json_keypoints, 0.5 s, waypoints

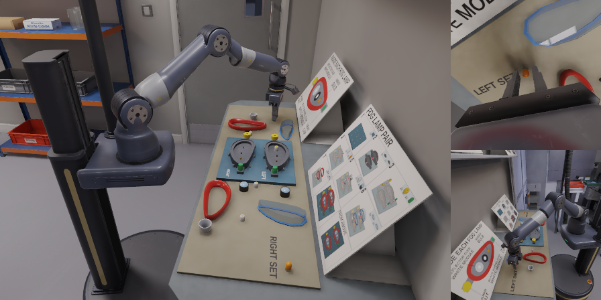R 614 293 31, 1 0 -100, -36 -93 0, 28. Base. Camera 307 -953 625, 6 85 -52, 100 -7 -1
{"arm": {"points": [613.5, 293.0, 151.3, 622.8, 315.3, 31.3, 605.5, 270.6, 31.3]}, "base": [0.0, 0.0, 0.000]}

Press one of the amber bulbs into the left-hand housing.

{"arm": {"points": [613.4, 293.1, 145.4, 619.1, 305.7, 25.5, 609.3, 280.6, 25.4]}}
